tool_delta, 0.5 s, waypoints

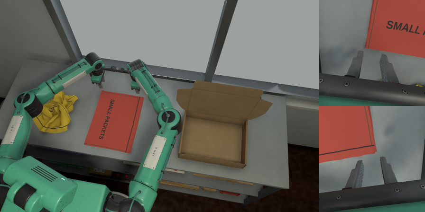R -118 1336 792, -1 100 1, 18 -1 98, 34. L -330 1337 828, 1 100 -1, -17 0 -98, 34. Base. Camera 1457, 0 89 45, 100 0 0

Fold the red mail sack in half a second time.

R500501599504500501503 L504497600496499501503 B500500500
